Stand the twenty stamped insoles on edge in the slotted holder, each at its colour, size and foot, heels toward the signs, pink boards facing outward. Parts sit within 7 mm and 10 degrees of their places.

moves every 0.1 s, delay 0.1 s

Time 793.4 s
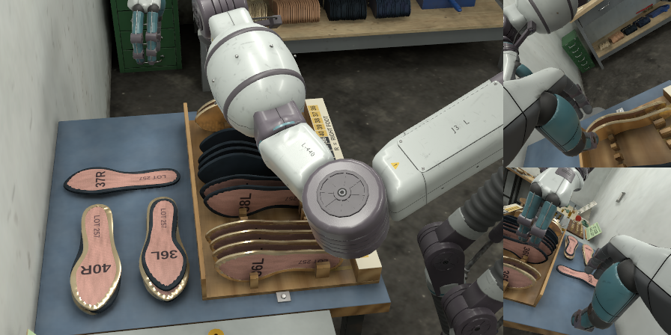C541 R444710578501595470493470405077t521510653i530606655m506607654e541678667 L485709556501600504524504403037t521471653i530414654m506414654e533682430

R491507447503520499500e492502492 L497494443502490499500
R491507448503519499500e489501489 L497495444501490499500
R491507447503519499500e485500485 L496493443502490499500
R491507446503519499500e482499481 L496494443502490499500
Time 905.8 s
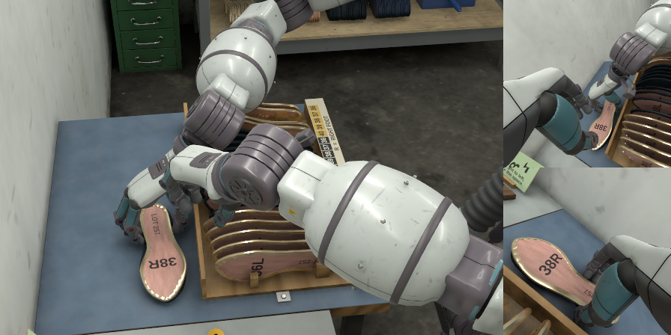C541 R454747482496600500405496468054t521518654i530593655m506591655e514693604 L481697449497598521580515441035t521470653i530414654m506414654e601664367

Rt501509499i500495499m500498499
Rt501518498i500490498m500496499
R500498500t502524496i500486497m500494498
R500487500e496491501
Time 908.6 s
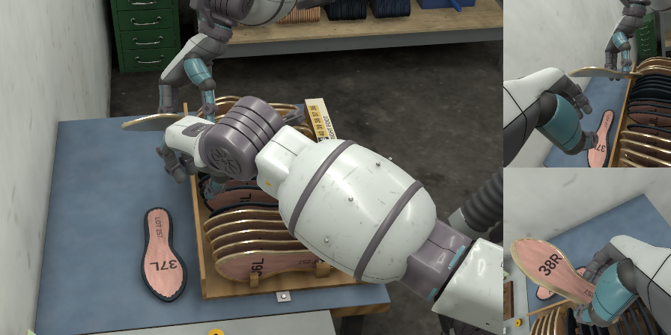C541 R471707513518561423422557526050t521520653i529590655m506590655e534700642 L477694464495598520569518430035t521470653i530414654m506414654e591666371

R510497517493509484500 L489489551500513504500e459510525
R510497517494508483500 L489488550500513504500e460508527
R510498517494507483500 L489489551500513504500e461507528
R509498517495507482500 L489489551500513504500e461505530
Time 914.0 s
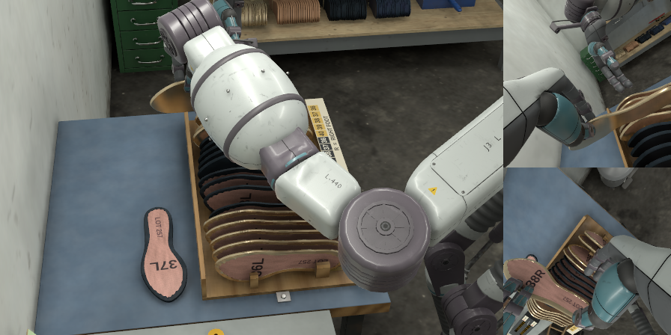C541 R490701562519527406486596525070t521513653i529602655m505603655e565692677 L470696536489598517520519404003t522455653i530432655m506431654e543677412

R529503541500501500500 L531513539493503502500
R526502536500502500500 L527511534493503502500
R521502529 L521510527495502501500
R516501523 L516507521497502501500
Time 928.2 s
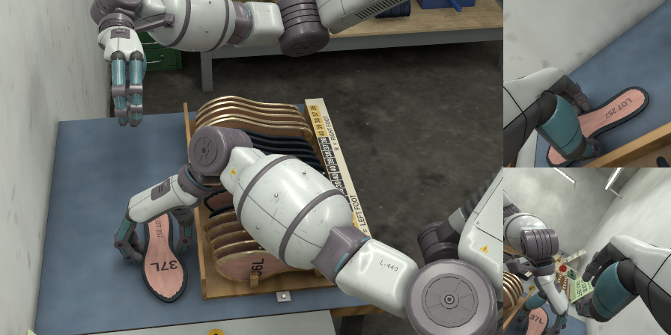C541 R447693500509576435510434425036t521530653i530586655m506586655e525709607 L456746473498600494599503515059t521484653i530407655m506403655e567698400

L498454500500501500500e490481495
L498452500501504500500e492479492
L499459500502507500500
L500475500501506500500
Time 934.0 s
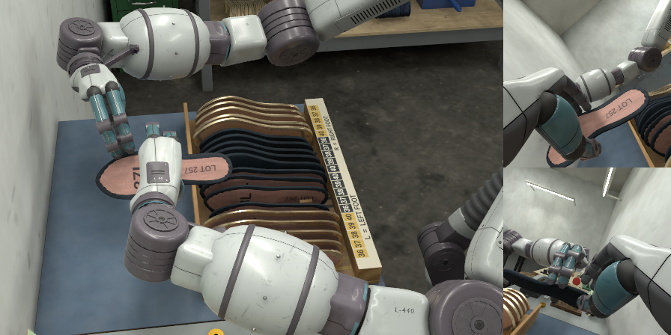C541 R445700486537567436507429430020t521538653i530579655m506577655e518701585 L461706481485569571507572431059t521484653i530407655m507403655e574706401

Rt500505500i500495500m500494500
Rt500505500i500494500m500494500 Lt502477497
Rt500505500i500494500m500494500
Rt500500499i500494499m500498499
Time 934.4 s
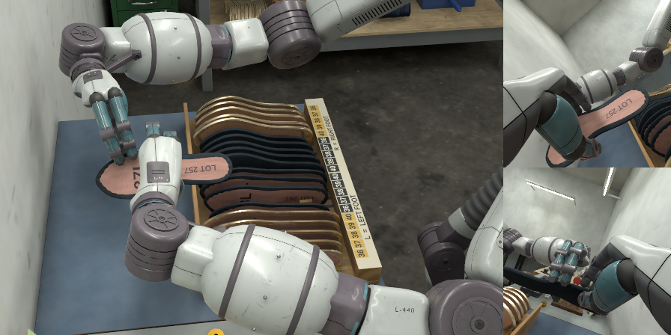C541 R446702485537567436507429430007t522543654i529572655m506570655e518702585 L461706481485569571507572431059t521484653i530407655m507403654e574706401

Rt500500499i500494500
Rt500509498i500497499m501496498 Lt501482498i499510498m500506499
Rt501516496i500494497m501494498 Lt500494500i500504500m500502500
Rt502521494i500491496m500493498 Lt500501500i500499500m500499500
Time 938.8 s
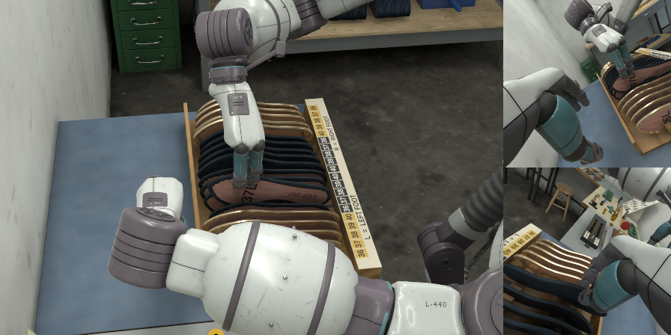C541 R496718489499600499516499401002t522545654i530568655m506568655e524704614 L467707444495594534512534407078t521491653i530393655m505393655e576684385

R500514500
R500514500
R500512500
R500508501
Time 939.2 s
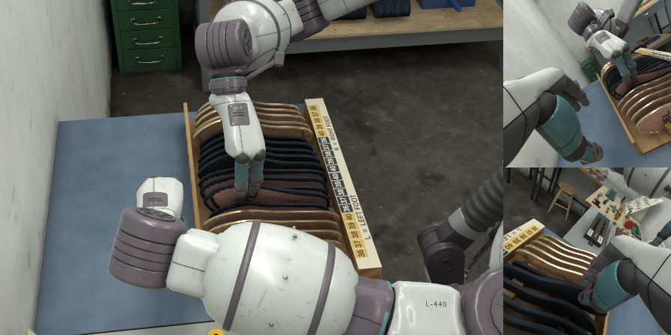C541 R496723489500600499517499402002t522545654i530568655m506568655e525706615 L467707444495594534513534407078t521491653i530393655m505393655e576684385

hold
hold
hold
Rt501509497i499494498m500497499
R500500500500500499500t501500500i500499500m500499500
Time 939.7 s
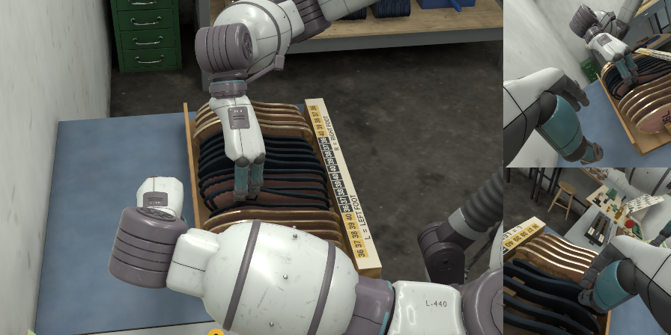C541 R496725489500600499517499402002t522545654i530568655m506568655e526707615 L467707444495594534512534407078t521491653i530393655m505393655e576684385

Rt500499500i500501500m500501500
hold
Rt500500499i500501500m500501500
Ri500501500m500502500
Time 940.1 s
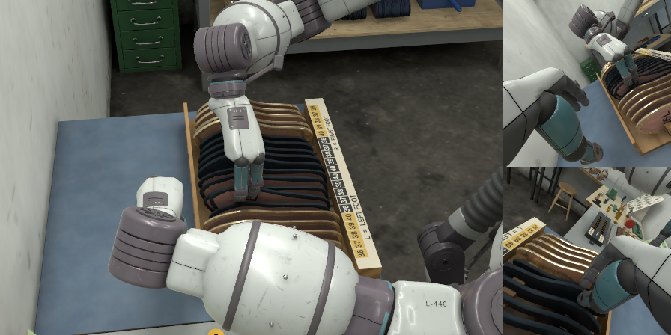C541 R496725489500600499517499402006t522543654i530570655m505569655e526707615 L467707444495594534512534407078t521491653i530393655m505393655e576684385

Rt500496500i500505500m500505500
R500497500t499492500i500508499m500509499
R500486500t499490500i500510500m500511499
R499472501500500501500t500490500i500511500m500511500 L503499501499500500500
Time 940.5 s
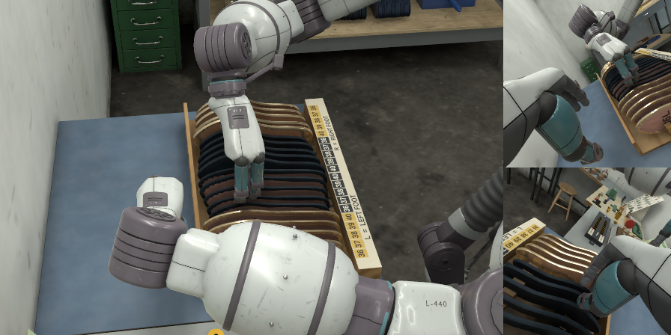C541 R497724489500600499517499402018t521538654i530576654m505576655e526707615 L467707444495594534512534407078t521491653i530393655m505393655e576684385

R498465510t500490500i500511500m500511500 L517493507495500500500
R498466522t500490500i500510500m500510500 L532487514491500499500
R497474537t500489500i500510500m500511500 L540482518489500499500
R496482546500501500500t500489500i500511500m500511500 L542481520488500498500
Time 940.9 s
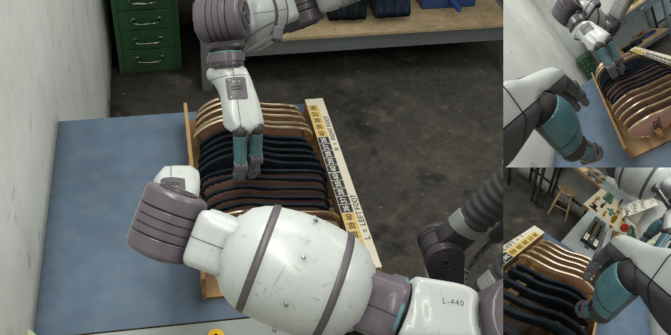C541 R495710495499600499517499402044t521525653i530590655m505590655e523701617 L475704447496597525513526404078t521491653i530393655m505393655e581682381

R494489551t500489500i500511500m500511500 L541483519488500498500e515481484
R493490551501501499500t500489500i500511500m500510500 L540484519488500498500e512480486
R493489550t500492500i500509500m500508500 L540483518489500498500e510482489
R494489549 L538483517490501498500e506485493
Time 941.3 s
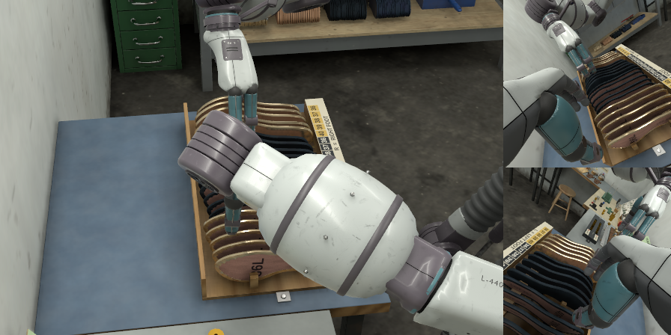C541 R492705516499600499516499401072t521512654i530604655m505604655e527698633 L492697455498600508514508401078t521491653i530393655m505393655e588674375

R495489550 L524489511494501499500
R495490550501501499500 L509497504498500499500
R493490550
R493490549 L499501499500500499500
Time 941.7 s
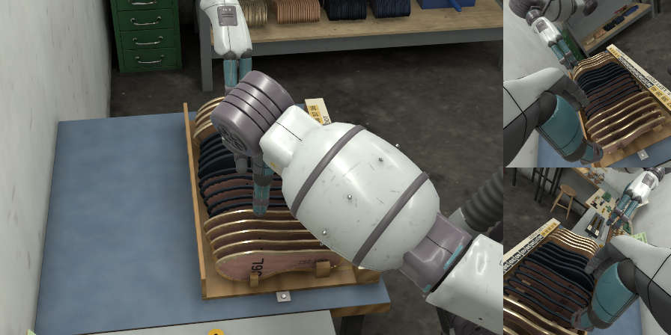C541 R490701537500600499515499401078t521509654i530607655m505607655e534693648 L501694459499600500514500401078t521491653i530393655m505393655e590670373

R493489550501501500500
R494489550
R495489550501501499500
R495490546
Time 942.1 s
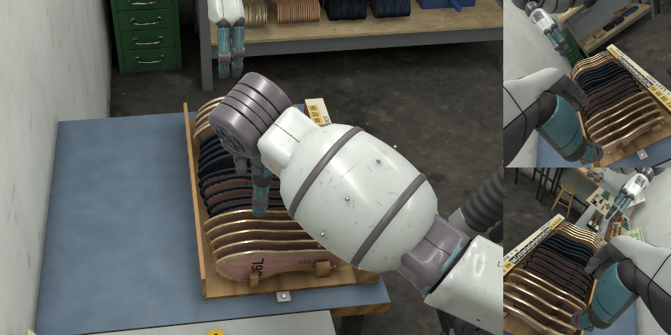C541 R486696557499600499514499401078t521509654i530607655m505607655e542687662 L500694458500600500514500401078t521491653i530393655m505393655e590670373

R496493530 L499500500
hold
hold
hold
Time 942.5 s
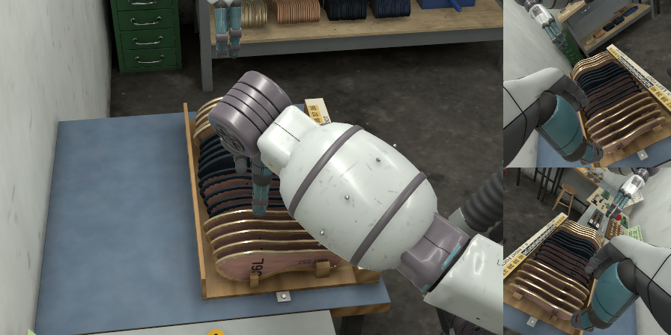C541 R485694568500600500514500401078t521509654i530607655m505607655e547683669 L500694459500600500514500401078t521491653i530393655m505393655e589670373

hold
hold
R500500501 L500499501
L500499501
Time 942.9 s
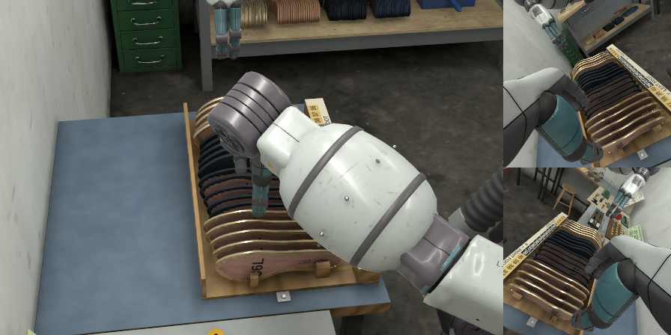C541 R485694567500600500514500401078t521509654i530607655m505607655e546683668 L500694458500600500514500401078t521491653i530393655m505393655e589670373

hold
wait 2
R500500501
hold
hold
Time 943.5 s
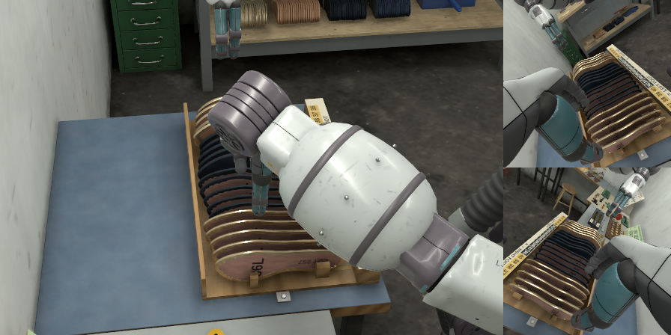C541 R485694568500600500514500401078t521509654i530607655m505607655e546683668 L500693459500600500514500401078t521491653i530393655m505393655e589670373

hold
hold
hold
hold
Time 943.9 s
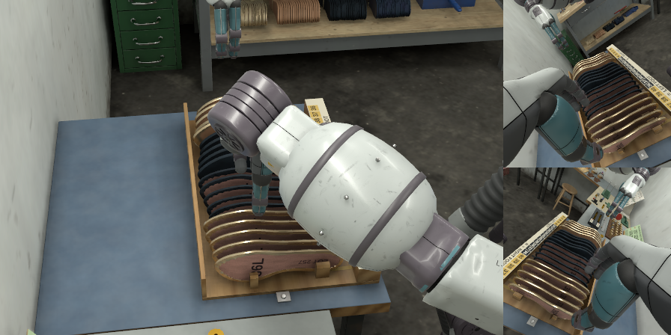C541 R485694568500600500514500401078t521509654i530607655m505607655e547683668 L500693459500600500514500401078t521491653i530393655m505393655e589670373

hold
hold
hold
hold
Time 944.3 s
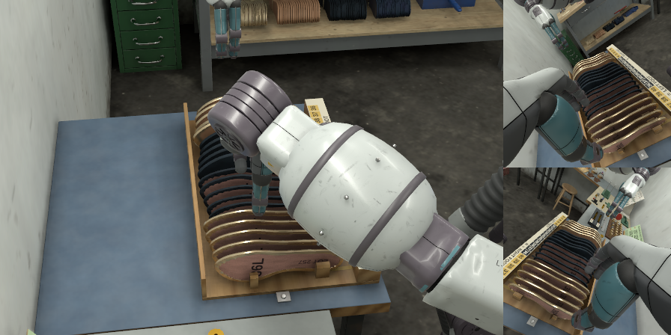C541 R485694568500600500514500401078t521509654i530607655m505607655e547683668 L500693459500600500514500401078t521491653i530393655m505393655e589670373

done
